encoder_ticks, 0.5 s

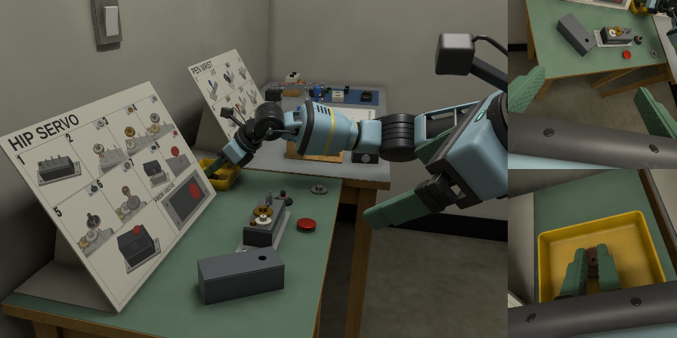R joints 91 31 -40 59 -146 56 21, 796 -386 27, 73 -8 -68, -11 -99 1, 14. L joints 100 54 -29 139 -95 87 53, 432 164 266, 53 -54 -65, -50 -82 27, 110. Torso joints 330. Base. Camera 520 582 447, 15 -91 -38, -99 -17 0
3083,2406,1594,2722,387,2684,2292,14,3184,2658,1714,3628,973,3033,2649,110,330,0,0,2048

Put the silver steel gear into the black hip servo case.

3087,2409,1594,2729,388,2693,2293,30,3184,2658,1715,3628,973,3033,2649,110,330,0,0,2048
